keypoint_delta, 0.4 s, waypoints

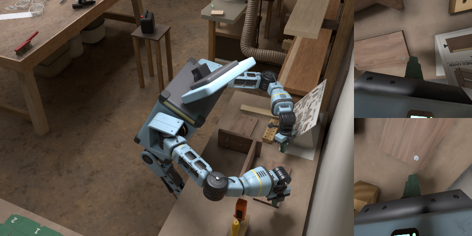R 397 1471 961, 0 100 1, 97 -1 25, 0. L 502 1441 1273, 2 99 -14, 78 7 62, 0. Base. Camera 2312, -3 68 73, 100 5 0

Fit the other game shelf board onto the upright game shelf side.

R500500499499500501499500501 L517512481489502523508503510 B500500500
